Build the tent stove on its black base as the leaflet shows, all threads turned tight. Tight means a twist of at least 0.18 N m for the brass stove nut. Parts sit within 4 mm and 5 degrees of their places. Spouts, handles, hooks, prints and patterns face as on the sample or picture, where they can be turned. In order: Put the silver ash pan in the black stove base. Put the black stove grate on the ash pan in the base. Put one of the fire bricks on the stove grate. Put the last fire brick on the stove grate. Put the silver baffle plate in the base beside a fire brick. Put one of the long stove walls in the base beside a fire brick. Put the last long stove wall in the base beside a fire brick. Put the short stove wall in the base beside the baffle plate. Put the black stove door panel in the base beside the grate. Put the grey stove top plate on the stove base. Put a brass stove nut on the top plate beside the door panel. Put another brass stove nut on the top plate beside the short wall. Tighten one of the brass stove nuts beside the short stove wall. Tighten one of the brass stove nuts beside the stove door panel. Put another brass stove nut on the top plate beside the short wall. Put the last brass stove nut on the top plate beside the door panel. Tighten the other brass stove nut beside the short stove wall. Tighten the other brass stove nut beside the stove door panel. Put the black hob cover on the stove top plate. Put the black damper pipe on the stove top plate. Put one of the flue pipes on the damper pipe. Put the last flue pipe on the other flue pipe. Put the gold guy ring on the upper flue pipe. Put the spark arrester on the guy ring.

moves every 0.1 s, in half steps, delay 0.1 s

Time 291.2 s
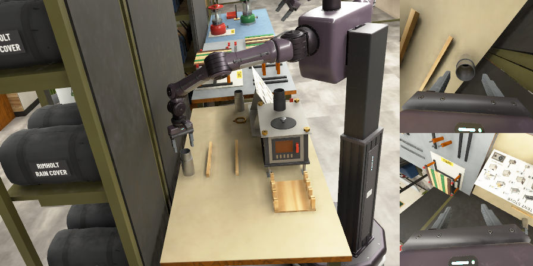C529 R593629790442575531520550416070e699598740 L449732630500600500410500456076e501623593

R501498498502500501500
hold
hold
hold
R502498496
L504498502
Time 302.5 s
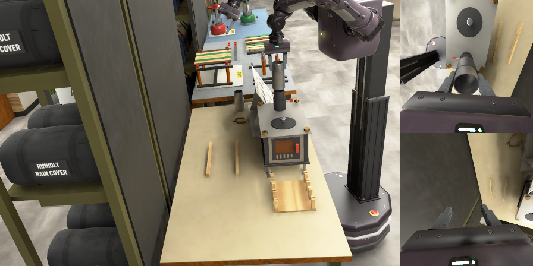C529 R507628750443574465582550472070e605598815 L569662668500600500400500506052e608572607

hold
L502502495
L502508495
L502514495
L503518497
L503520499
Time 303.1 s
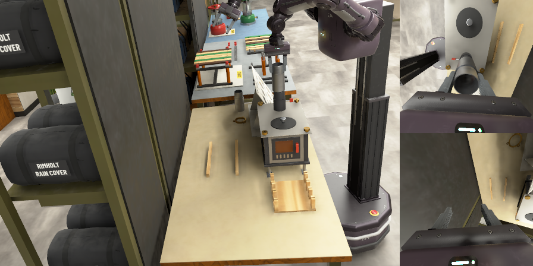C529 R507628750443574465582550472070e605598815 L568665668500600500400500506052e608573606

L503518499
L503512499
hold
hold
L501518498
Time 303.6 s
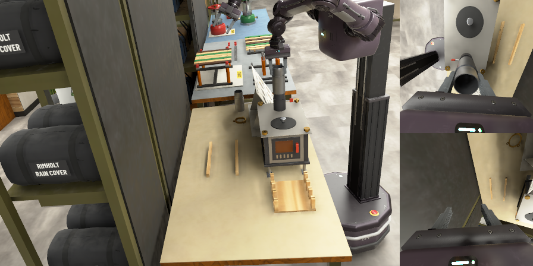C529 R507628750443574465582550472070e605598815 L569668668500600500400500506052e606574607

L501532498
L503534499
L503532499
L503528499
L503524499
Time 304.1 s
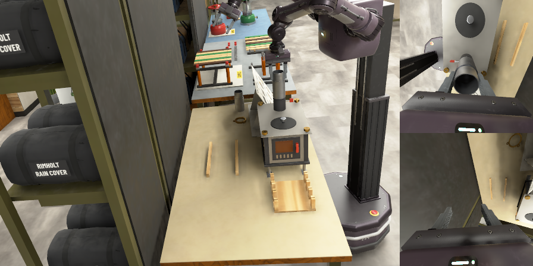C529 R507628750443574465582550472070e605598815 L569673668500600500400500506052e604577607

L503518499
L501514498
L501508498
L501502498
L501500498
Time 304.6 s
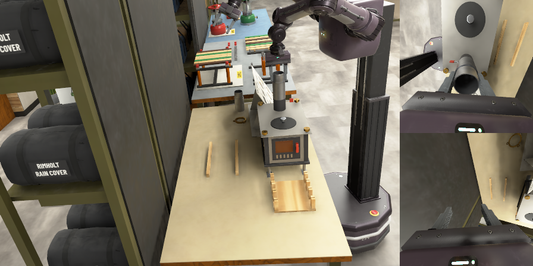C529 R507628750443574465582550472070e604598815 L569675668500600500400500506052e603578607

hold
hold
hold
L503502499500500500518
hold
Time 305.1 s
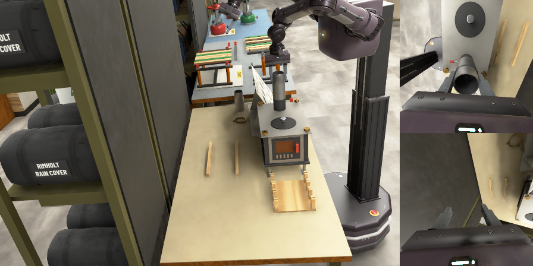C529 R507628750443574465582550472070e605598815 L569675668500600500400500506052e603578607

hold
hold
hold
hold
hold
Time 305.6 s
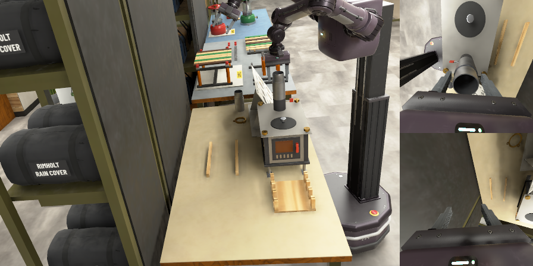C529 R507628750443574465582550472070e605598815 L568675668501600500400501506070e603578607

hold
hold
hold
R508524508502502495506 L503474499
R513554519503504488500 L502448496501500503500
R519582532503508484500 L501428494502494505500e532466492
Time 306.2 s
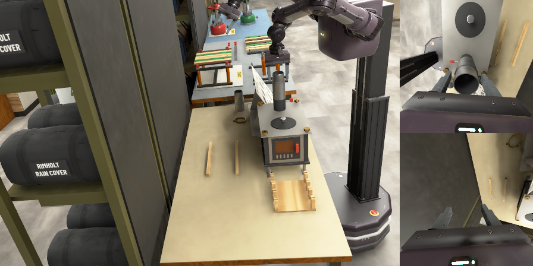C529 R507630750444575466583549472070e605598815 L569673668501600500400501506070e604577607

R522602540504510480500 L498418486502488510500
R523610543506510476500 L486416459503478517500
R523614543506510476500 L471424426507468523500
R523616541508512477500 L462440402510464526500
R525616542508512477500 L461454391510464526500
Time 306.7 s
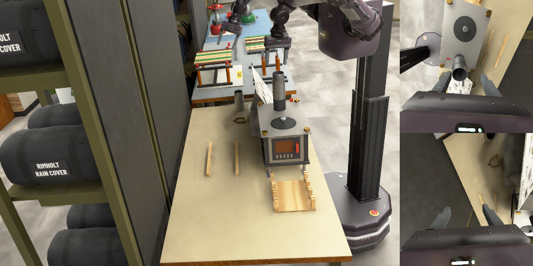C529 R512659762457587474588533466076e605605817 L564652659487599503401487489070e618570597

R524614545508512477500 L460462388513464525500
R523614547508512477500 L459464390515466526500e566536440
R523614547510512478500 L460464393515466524500e563540447
R525614548510514478500e464516482 L460462393517466525500e558546453
R524612545510514478500 L459464390519468526500e555550459
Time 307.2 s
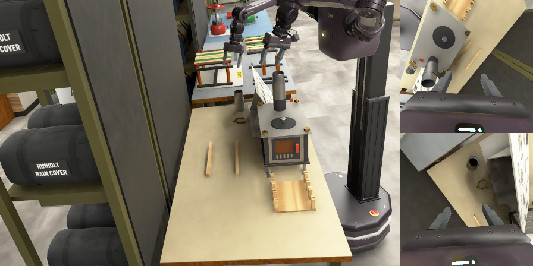C529 R518692775476596485589516458076e601609816 L553640628462592507417469454070e638580578

R523612543510512478500e456528476 L459464390520468524500
R522610540511512481500 L461464391523470523500
R521606538511512481500 L464466399523472523500
R516584529509510484500 L472472420518478519500
R512560516507508490500 L482478442512486512500
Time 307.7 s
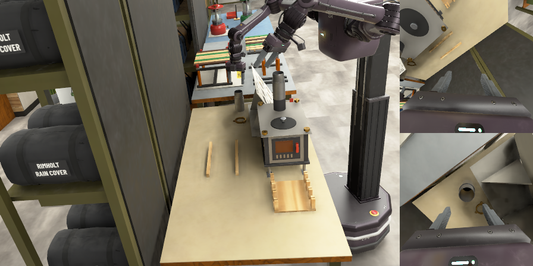C529 R523721786493600496586503448076e589617808 L542631601441580510440465428070e652594568

R508532508 L491486470506492507500
R505508504
hold
hold
hold
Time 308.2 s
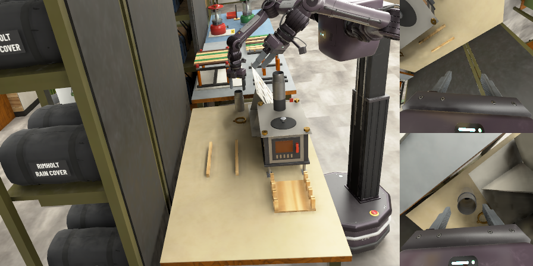C529 R525732789500600500583500444076e585620805 L538628590434574510450467420070e654597567

hold
R501498498
R502498496 L502500501
hold
hold
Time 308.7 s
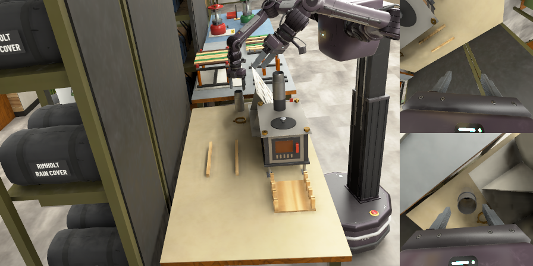C529 R525732789500600500583500445076e585620804 L538628591434574510450467420070e654597567

R502498501
hold
R502506501
R506520501
R506534501
R504544500
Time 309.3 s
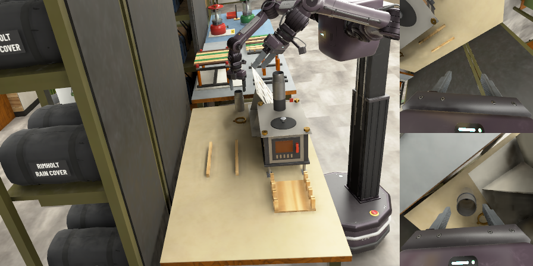C529 R525735789500600500583500445076e585621804 L538628591434574510450467420070e654597567

R503542499
R502532501
R502520501
hold
L504498500502500501500
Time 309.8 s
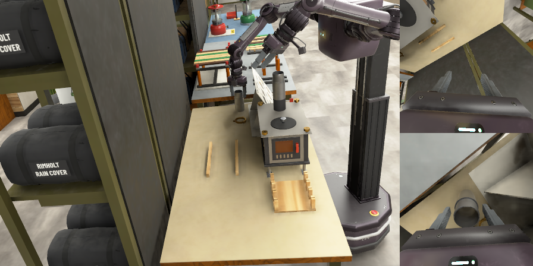C529 R525745789500600500583500445076e582626801 L538628591434574510450467420070e654597567

R503496499500500500460
R503498499500500500460
R502498501500500500460 L502500501
R502498501
R502498501502500501460
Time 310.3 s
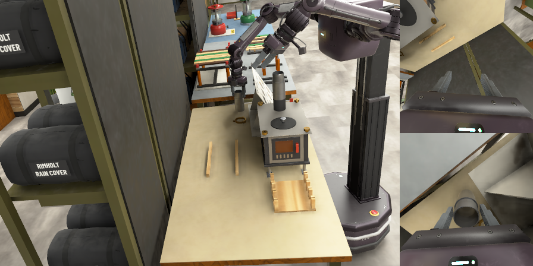C529 R525744789500600500583500445063e582626801 L538628591434574511450467420070e654597567

R503498499502500501460
R502498501500500500490
R502498501500500500490
R502498501500500500490
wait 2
R503498499
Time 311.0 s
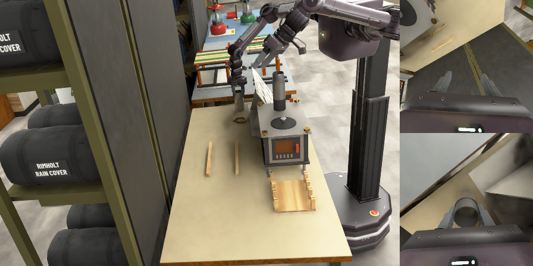C529 R525744789500600500583500445052e582626800 L538628591434574511450467420070e654597567

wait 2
R503476499500498500500
R503446499500496500500
R502416496500488500500
R503394493500480500500
R505382485500478500500e521448518
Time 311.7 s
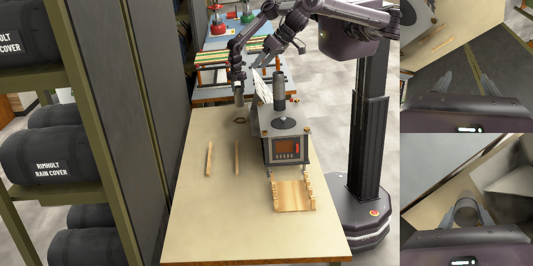C529 R525734789500600500586500449052e585621804 L538628591434574511450467420070e654597567

R505378474500476500500
R504380460500474500500
R505386450501476498500
R505394439501476498500
R506400426500474500500e485458480
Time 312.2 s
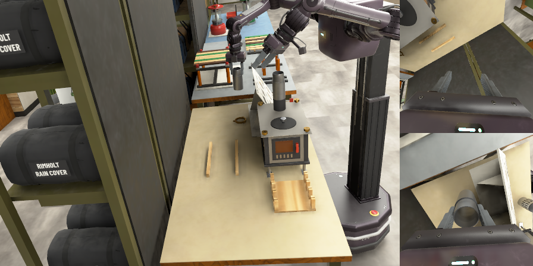C529 R526702780500600500595500470052e590609809 L538628591434574511450467420070e654597567

R510410413500474500500e477446468
R510420404500476500500e471440457
R512432398500476500500e467442446
R515440393498474499500e468438438
R517444392498474499500e475436434
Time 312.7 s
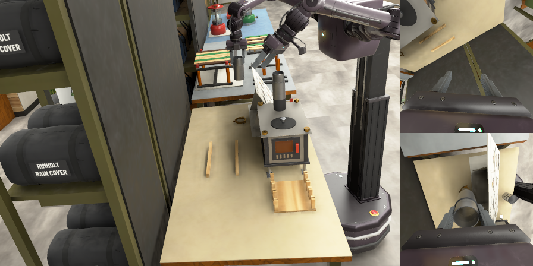C529 R528678756499600500600501494052e585595800 L538628591434574511450467420070e654597567

R521442393500476500500e479438429
R528442397500476500500e482448431
R533442396500476500500e490446430
R538442399498476499500e496448430
R542442400498474499500e505448430
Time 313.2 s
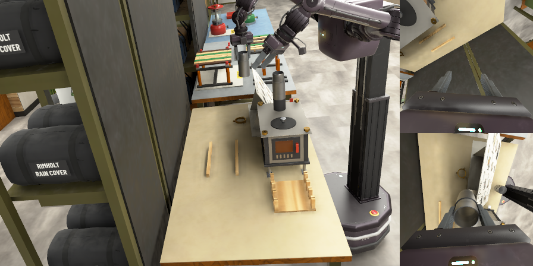C529 R534663725500600501598500518052e581578782 L538628590434574511450467420070e654597567

R547442405500474500500e512450429
R552444407500476500500e512458433
R558444410498476499500e516462435
R561444411498474499500e527458433
R565446413500474500500e528462432
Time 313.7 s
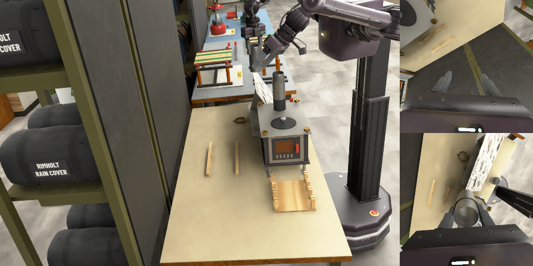C529 R548647698500600501591500541052e585565764 L538628590434574511450467420070e654597567

R566452411500476500500e522474431
R565464413498478499500e517484433
R560478419498478499500
R546504441500482500500
R528526466499486502500
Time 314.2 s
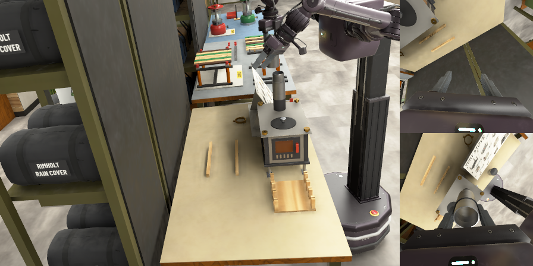C529 R565636673500600501579499561052e592557746 L538628590434574511450467420070e654597567

R512520488
R504506502498498499500
hold
hold
hold
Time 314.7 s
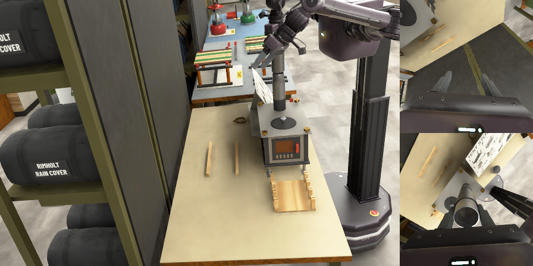C529 R569640668500600500575500566052e590559742 L538628591434574511450467420070e654597567

hold
hold
R501498507
hold
hold
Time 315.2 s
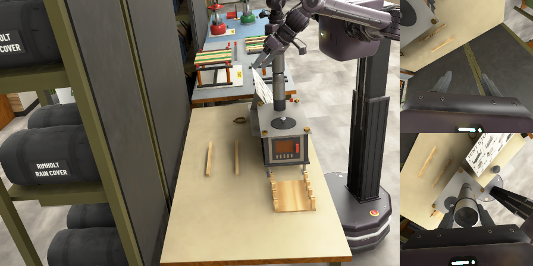C529 R569640668500600500575500566052e590559742 L538628590434574511450467420070e654597567

hold
hold
R502502501
R502506501
R501512503
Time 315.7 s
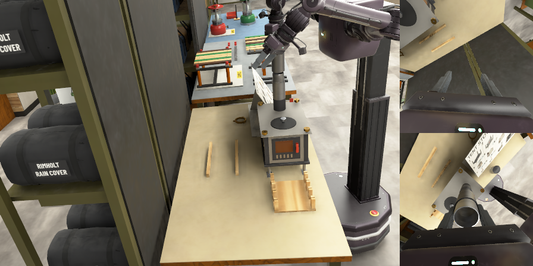C529 R569640668500600500575500566052e590559742 L538628590434574511450467420070e654597567

R501518503
R503520503
R503518503
R503512503
hold
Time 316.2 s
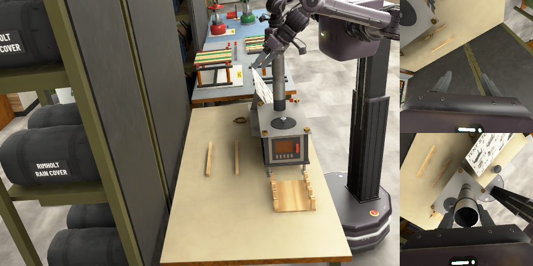C529 R569645668500600500575500566052e588561742 L538628590434574511450467420070e654597567

hold
R501520503
R501534503
R503534503
R503530503
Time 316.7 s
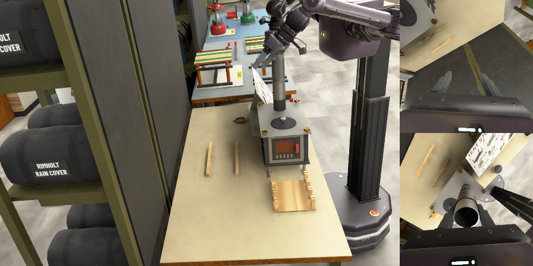C529 R569647668500600500575500566052e586562741 L538628590434574511450467420070e654597567

R503528503
R503526503
R503518503
hold
R501508503
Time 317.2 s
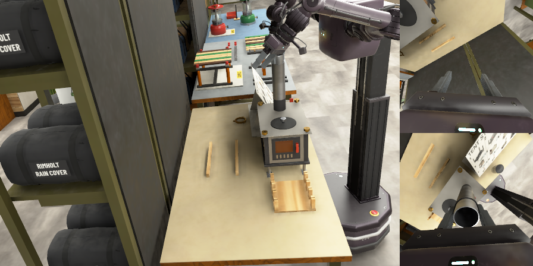C529 R569653668500600500575500566052e585564741 L538628591434574511450467420070e654597567

R501502503
hold
R503500503
hold
hold
R503502503500500500518
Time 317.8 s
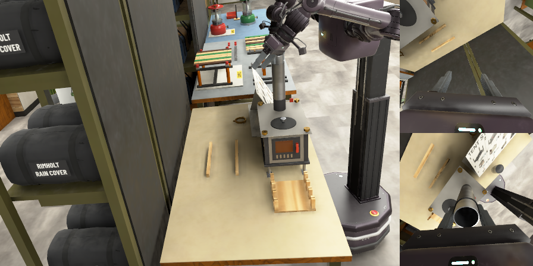C529 R569653668500600500575500566052e585564741 L538628590434574511450467420070e654597567

hold
L503498503
hold
hold
hold
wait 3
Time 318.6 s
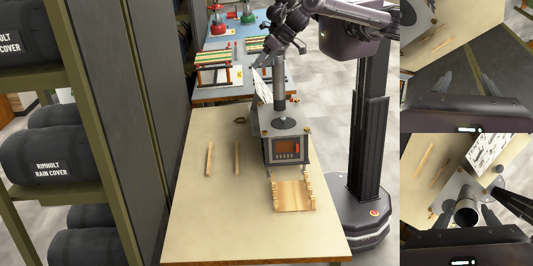C529 R569653668500600500575500566070e585564741 L538628590434574511450467420070e654597567

R503474503
R501450503500502500522
R499436506500506500500
R492436514500512500500
R468468532500522500500
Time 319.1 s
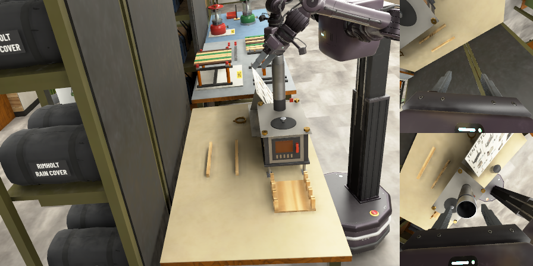C529 R568642668500600500577500564070e588560742 L538628590434574511450467420070e654597567

R444510552500532500500
R430544563500540500500
R426564568500544500500
R431574568500546500500
R437576568501548503500
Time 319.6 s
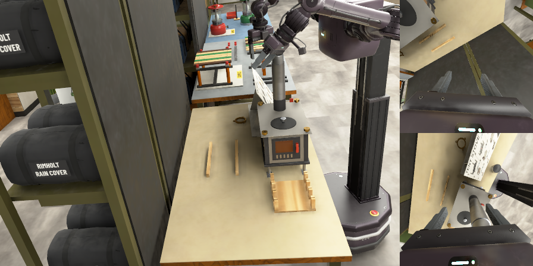C529 R551650683501600500594499533092e583564751 L538628591434574511450467420070e654597567

R441576568501546503500
R447576571499546502500
R451578577499546502500e475544537
R453580582500546500500e479544537
R459578583500546500500e479554543
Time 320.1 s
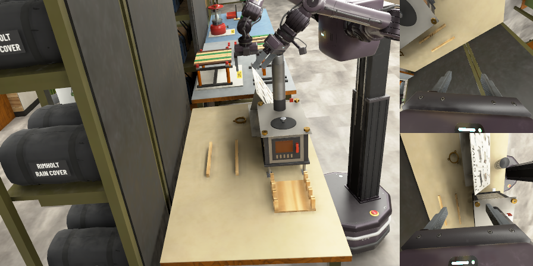C529 R535672703500600500599500488092e574577762 L538628590434574511450467420070e654597567

R468578587499546502500e481566553
R476578590499546502500e488564556
R481578592500546500500e493570556
R484580589502546501500e497568551
R489584585501546503500e501570547
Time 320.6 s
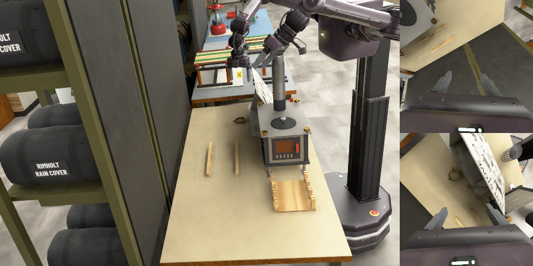C529 R526695727501600500584499445092e571594778 L538628590434574511450467420070e654597567

R490590577499546502500e503572538
R492598567500546500500e501562522
R493604556500546500500
R495610546499544502500
R497614536499546502500
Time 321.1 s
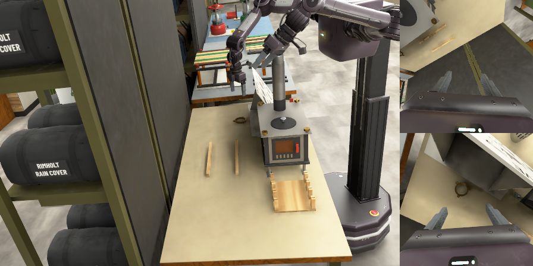C529 R523723746501600500551500414092e571612787 L538628591434574511450467420070e654598567

R497614527499546502500
R499612517499544502500
R501608513502542501500
R500588504502534501500
R502562501499524502500
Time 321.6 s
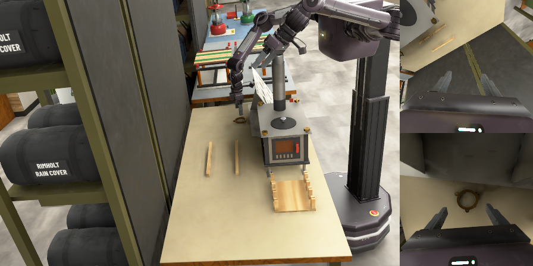C529 R522755752501600501511500401092e570633781 L538628591434574511450467420070e654598567

R502530501499512502500
R503508499
R503498499499500502500
hold
hold
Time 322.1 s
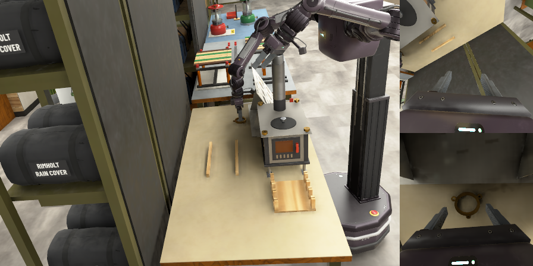C529 R522761752500600500503500400092e570639778 L538628591434574511450467420070e654598567

R499498502
hold
R503506499
R502520495
R502528495
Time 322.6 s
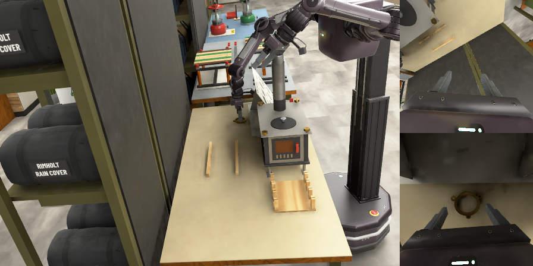C529 R522762751500600500503500400092e570639777 L538628591434574511450467420070e654598567

R503526499
R502518501
hold
hold
R503498503500500500460
R503498503500500500460
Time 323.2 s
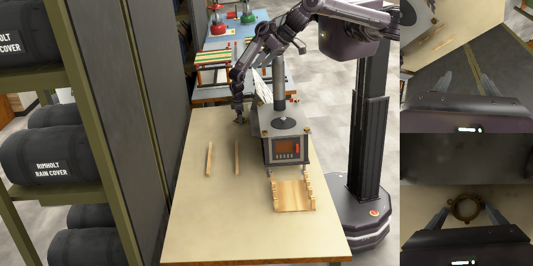C529 R522767751500600500503500400092e570644773 L538628591434574511450467420070e654598567

R502498501500500500460
R502498501500500500460
R502498501500500500460
R502498501500500500490
R502498501500500500490
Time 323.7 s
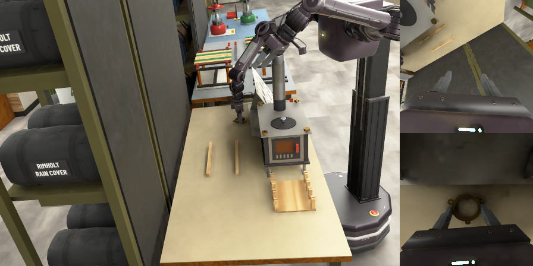C529 R522767751500600500503500400067e570644773 L538628591434574511450467420070e654598567

R502498501500500500490
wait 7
R504474502
R504446502500498500500
R502416501500496500500e495440531
R503394499500494500500
